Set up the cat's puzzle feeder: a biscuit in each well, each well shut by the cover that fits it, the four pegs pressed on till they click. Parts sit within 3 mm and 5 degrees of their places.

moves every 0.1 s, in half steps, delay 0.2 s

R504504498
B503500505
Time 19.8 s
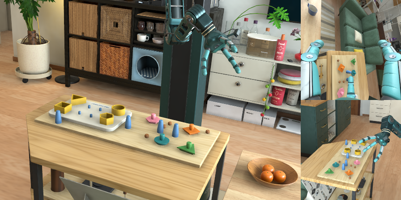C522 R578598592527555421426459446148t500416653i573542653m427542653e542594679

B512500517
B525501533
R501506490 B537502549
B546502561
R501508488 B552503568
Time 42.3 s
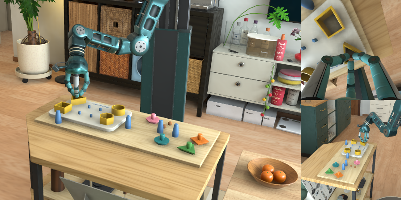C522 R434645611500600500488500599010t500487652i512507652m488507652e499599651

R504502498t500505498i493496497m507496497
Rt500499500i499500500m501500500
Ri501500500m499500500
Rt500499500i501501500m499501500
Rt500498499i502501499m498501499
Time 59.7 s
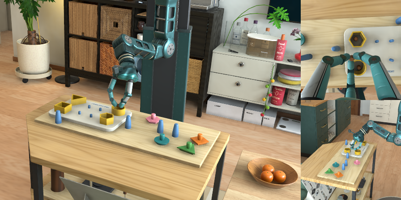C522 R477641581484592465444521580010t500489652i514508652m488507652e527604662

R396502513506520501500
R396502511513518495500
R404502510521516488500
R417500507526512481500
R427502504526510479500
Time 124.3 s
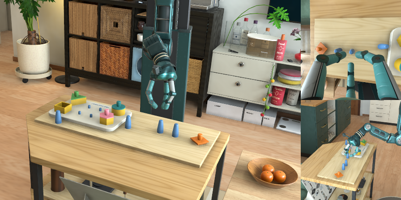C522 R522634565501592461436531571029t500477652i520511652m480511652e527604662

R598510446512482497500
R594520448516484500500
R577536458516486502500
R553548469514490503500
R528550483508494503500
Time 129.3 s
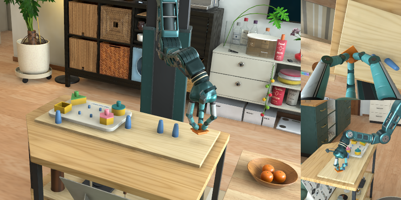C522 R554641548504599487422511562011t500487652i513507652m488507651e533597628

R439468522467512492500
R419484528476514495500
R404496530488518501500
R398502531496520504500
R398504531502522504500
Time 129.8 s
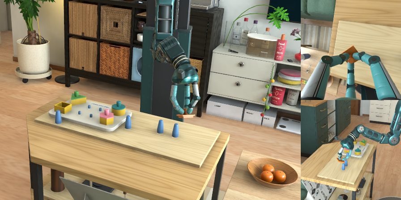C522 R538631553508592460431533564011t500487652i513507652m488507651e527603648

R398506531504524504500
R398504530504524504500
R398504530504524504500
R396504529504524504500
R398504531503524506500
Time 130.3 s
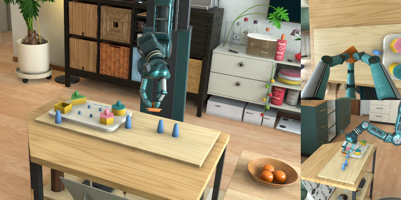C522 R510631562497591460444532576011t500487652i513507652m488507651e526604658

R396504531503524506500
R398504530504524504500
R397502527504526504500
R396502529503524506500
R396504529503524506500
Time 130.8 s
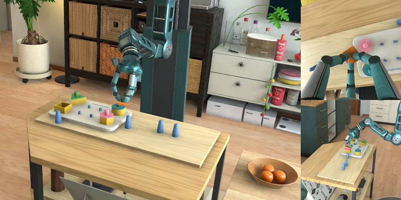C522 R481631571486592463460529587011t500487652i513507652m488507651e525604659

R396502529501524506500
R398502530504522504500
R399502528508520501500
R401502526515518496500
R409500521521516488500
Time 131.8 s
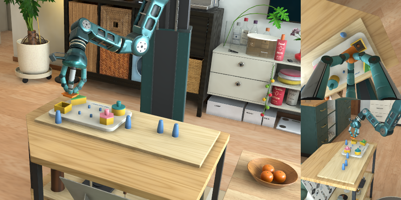C522 R431632586489599489492510599011t500487652i513507652m488507651e498598643

R483532504511504489500
R496526502507502495500i475484482m524487484
Ri475484482m524487484
R506506499i475484482m524487484
R506502499i475484482
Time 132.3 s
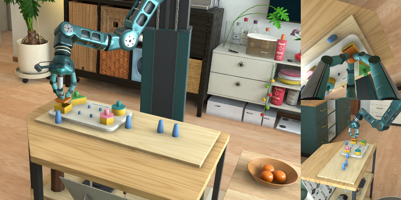C522 R424639588500600500496500600011t500487652i513507652m488507651e487591638

Ri475484482
Ri475484482
Ri475484482
Ri475484482m524487484
Ri475484482m524487484
Ri475484482m524487484
Ri475484482m524487484
R504498500i475484482m524487484
Ri475484482m524487484
Ri475484482m524487484
Ri475484482m524487484
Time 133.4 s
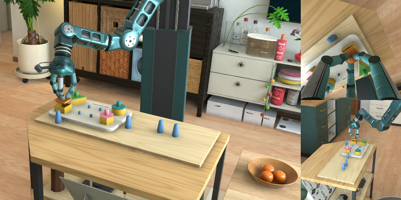C522 R424639588500600500496500600011t500487652i513507652m488507651e487591638

Ri475484482m524487484
Ri475484482m524487484
R504504498500502500500i475484482m524487484
R504512498498506500500i475484482m524487484
R506520501i475484482m524487484
R506522501500504500500i475484482m524487484
R504518498t501520489i475484482m524487484
R504516498t501520489i475484482m524487484
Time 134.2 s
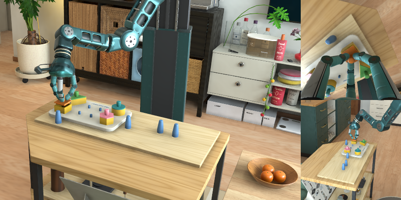C522 R424642589500600499499501600011t500487652i513507652m488507651e487591638

R506510501t501520489i475484482m524487484
R506504501i475484482m524487484
Rt501519489i475484482m524487484
Rt501519489i475484482m524487484
Rt501519489i476483482m524487484
Rt500510495i487491492m513493493
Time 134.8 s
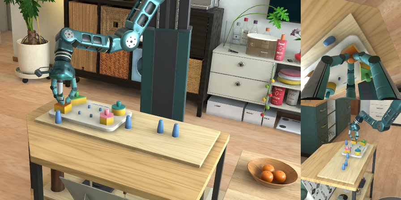C522 R424644588500600499500501600014t500486652i514508652m487508652e488592638

Rt500501500i499500500m501500500
Rt500499500i501500500m499500500
Rt500499500i501501500m499501500
Rt500498499i501501499m499501499
R504504498t500498500i502501500m498501500
Rt500493500i505503500m494503500
Ri506503501
Rt500493501i506503501
Rt500497501
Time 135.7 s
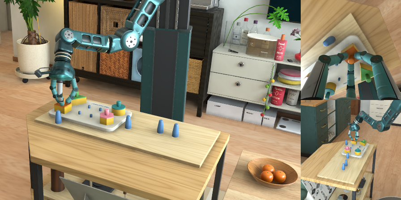C522 R424645588500600500500500600023t500481652i517510652m483510652e488592638

Rt500499500
Rm500500501
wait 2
R504482500i502501500m499500500
R504466498
R505464494498502502500i499500500
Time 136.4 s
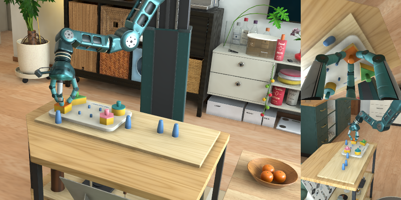C522 R424644588500600500500500600031t500477652i521512652m480511653e488592638

R505474488498504504500
R506486477495510506500
R506494464491516509500
R504500458489524511500
R507502456489528509500
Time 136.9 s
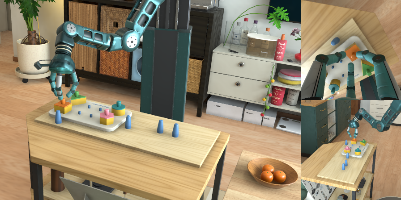C522 R424637585497600497505504600031t500477652i521512653m479512653e488592638

R505504454491530505500
R505506456494528501500
R504510460498524498500
R506514466500518498500
R504518478500512498500
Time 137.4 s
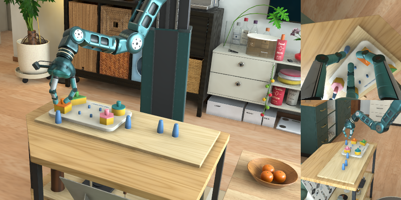C522 R424638574491599491529512595031t500477652i521512653m479512653e492593635

R507518491500508498500
R506510497
hold
hold
R504500500
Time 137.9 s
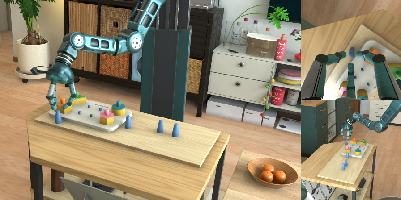C522 R424641570492599492538511592031t500477652i521512652m479512653e492592632

R504502500
R504512498504500498500
R504524498509500495500
R504534498511500489500
R504540498511500487500
R506534501509500493500
R508524503
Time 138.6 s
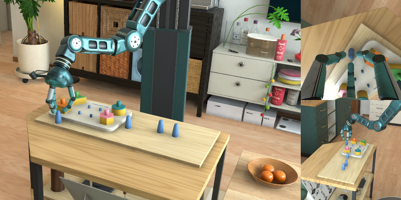C522 R424646570496600497538505592031t500477652i521512653m479512653e490589630

R508512503
R508502501500498500500
hold
hold
R506500501500500500500t500502500i498499500m503499500
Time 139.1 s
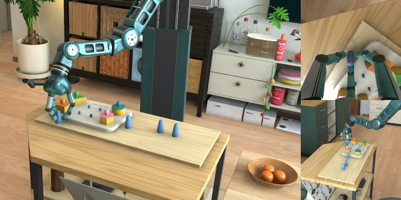C522 R424651570500600500538500592031t500477652i521512653m479512653e487587628

Rt500504500i496497500m504497500
Rt500504500
Rt500504500i495497500m505497500
R506498501t500504500i495497500m505497500
Rt500504500i495497500m505497500
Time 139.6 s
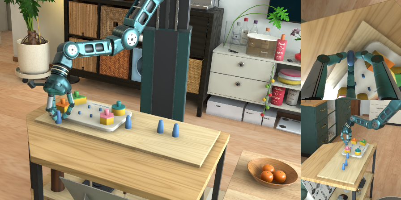C522 R424652570500600500538500593024t500480652i518510653m483510653e487587628

Rt500502500i498499500m501500500
Rt500511495i485491491m515491491
Rt500522487i472484479m529483478
Rt500530479i463479466m537478466
Rt500529480i464479468m536479467
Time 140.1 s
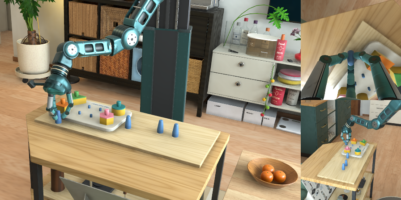C522 R424651570500600500538500592016t500483653i514508653m486508653e487587628

Rt500528481m536479468
hold
hold
R508484501498500502500
R510468503496500504500
R519456512489500511500
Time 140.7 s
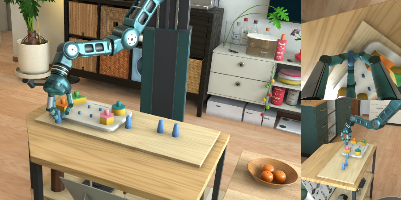C522 R424651570500600500538500593013t500485651i513508652m487507652e487587628

R534450524486500517500
R556462540
R567480547502500498500
R564496543509500489500
R551504534513500487500
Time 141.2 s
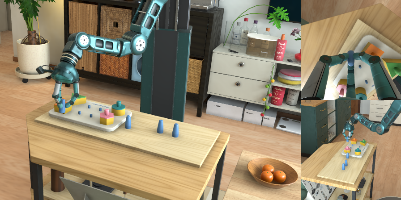C522 R429641574491599492538511592013t500485651i513508652m487507652e498596636

R536508522511500489500
R527510515509500493500
hold
hold
hold
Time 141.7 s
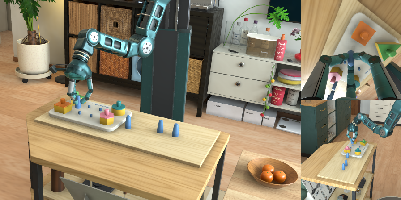C522 R440641583499600499539501592013t500485651i513508652m487507652e503599641

R504502498
hold
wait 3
R506502499
hold
hold
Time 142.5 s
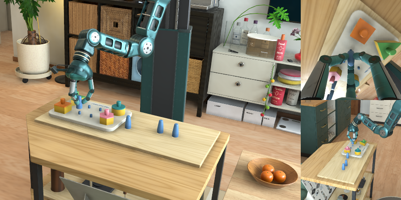C522 R441641583500600500539500592013t500485651i513508652m487507652e503599641

hold
R504510498500500498500
R504518498
R504522498
R506520499502500500500
R506518499
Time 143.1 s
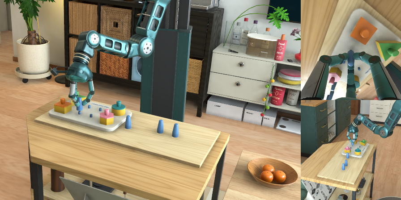C522 R441643583501600500539500592013t500485651i513508652m487507652e503599641

R504514498
hold
hold
R504508498
hold
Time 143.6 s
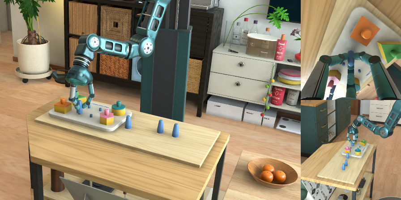C522 R441646583500600500539499592013t500485651i513508652m487507652e503599641

hold
R504510498
R504514498
R506518499
R506520499
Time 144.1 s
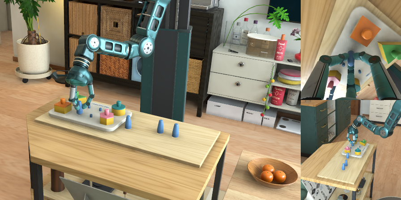C522 R441647583501600500539499592013t500485651i513508652m487507652e503599641

R506522499
R504522498
R504518498
hold
R504508498
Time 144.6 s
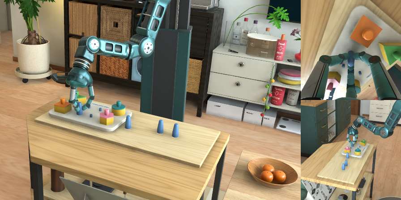C522 R441648583500600500539500592013t500485651i513508651m487507651e504599641

R504502498
R504498498
R504494498
hold
hold
Rt500521487i471484478m529484478
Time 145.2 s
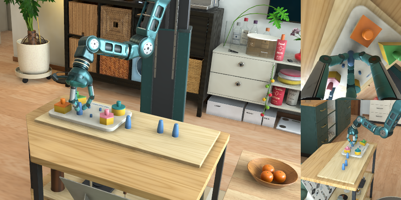C522 R441648583501600501539499592013t500485651i513508652m487507652e504599641

Rt500508496i489494494m511494494
Rt500499500i501500500m499500500
Rt500499500
Rt500499500i501501500m499501500
Rt500498499i501501499m499501499
Rt500495500i504503499m495503499
Rt500495501i505503500m495503500
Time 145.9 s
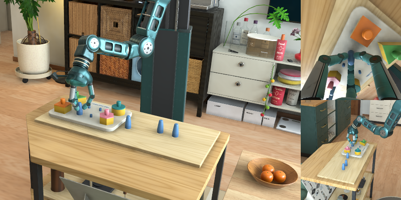C522 R441647583501600500539499592018t500483651i515509652m485509652e504599641

hold
R506502501t500498501
Rt500498501
hold
Rt500499500
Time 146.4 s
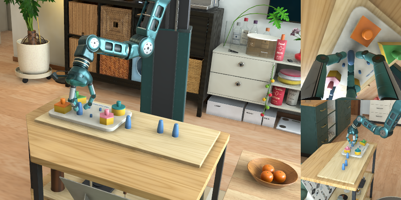C522 R441647583501600501539499592029t500478652i520512652m480511652e504599641

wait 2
R504470498
R506444499
R510446497498498502500
R523470494496496504500
R541488492491492507500
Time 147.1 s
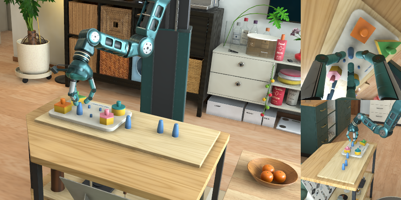C522 R442639583500600500539500592030t500476652i520512652m480512652e503599640

R555498490485488512500
R566502489480484516500
R568502487478482518500
R568504485476480518500
R570506485478478518500
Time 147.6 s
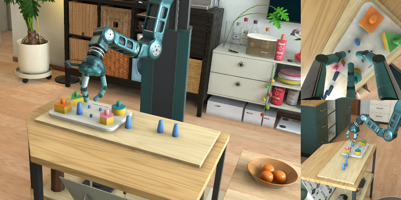C522 R453636580491599487529515595030t500476652i520512652m480512652e512602647

R572506485480476516500
R578506484484474514500
R582504481491470511500
R587504477497466506500
R589504475502464502500
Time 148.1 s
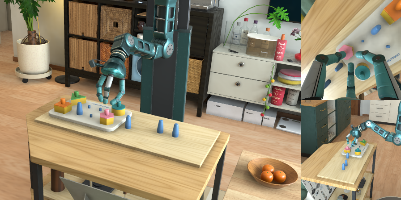C522 R470636576481592467504534594030t500476652i520512652m480512652e526604661

R589504477504464502500
R587504477504464502500
R587504477506464501500
R589502475510466497500
R587502475515468496500
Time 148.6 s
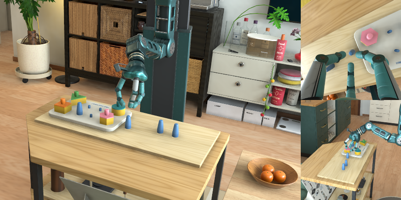C522 R492636571489592463473533590030t500476652i520512652m480512652e528604665

R587506475516470498500
R585510475516472498500
R577516480514478499500
R560522484510484501500
R539524490506490501500
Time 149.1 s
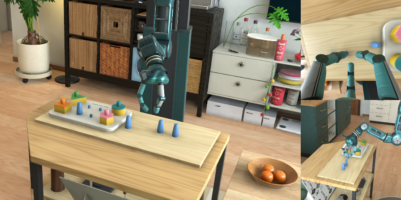C522 R514637565499596473449523583030t500476652i520512652m480512652e526604657

R521522494
R508514497502498500500
hold
R504504498500500500500
hold
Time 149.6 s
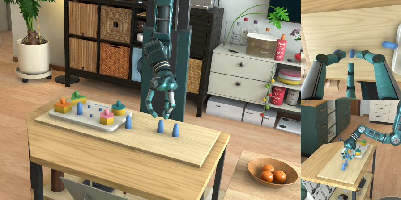C522 R520641563500597476444520580030t500476652i520512652m480512652e526604654

hold
R504510498506500501500
R504518496512500499500
R503526494520500500500
R503530494526500501500
